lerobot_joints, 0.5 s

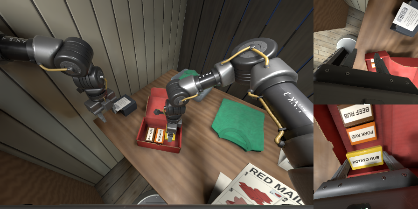R joints 99 6 -122 106 -58 0 108, 455 -77 86, 0 -1 -100, 98 -18 0, 94. L joints 115 32 -114 121 -70 12 52, 458 224 230, 1 0 -100, 82 -57 1, 50. Torso joints 850. Base. Head 0 48. Camera 129 2 665, 67 0 -74, 0 -100 0
{"right_j1.pos": 98.7, "right_j2.pos": 6.1, "right_j3.pos": -122.4, "right_j4.pos": 105.7, "right_j5.pos": -57.8, "right_j6.pos": 0.4, "right_j7.pos": 107.6, "right_grip.pos": 86, "left_j1.pos": 114.6, "left_j2.pos": 32.3, "left_j3.pos": -114.1, "left_j4.pos": 121.0, "left_j5.pos": -70.3, "left_j6.pos": 12.0, "left_j7.pos": 51.7, "left_grip.pos": 46, "t1.pos": 850.4, "forward.pos": 0.0, "left.pos": 0.0, "turn_left.pos": 0.0, "pan.pos": 0.0, "tilt.pos": 47.6}

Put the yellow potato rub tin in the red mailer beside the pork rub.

{"right_j1.pos": 91.0, "right_j2.pos": 4.8, "right_j3.pos": -126.2, "right_j4.pos": 99.3, "right_j5.pos": -54.2, "right_j6.pos": -4.5, "right_j7.pos": 103.0, "right_grip.pos": 79, "left_j1.pos": 114.7, "left_j2.pos": 32.2, "left_j3.pos": -114.1, "left_j4.pos": 120.9, "left_j5.pos": -70.3, "left_j6.pos": 12.1, "left_j7.pos": 51.7, "left_grip.pos": 46, "t1.pos": 850.1, "forward.pos": 0.0, "left.pos": 0.0, "turn_left.pos": 0.0, "pan.pos": 0.0, "tilt.pos": 47.6}
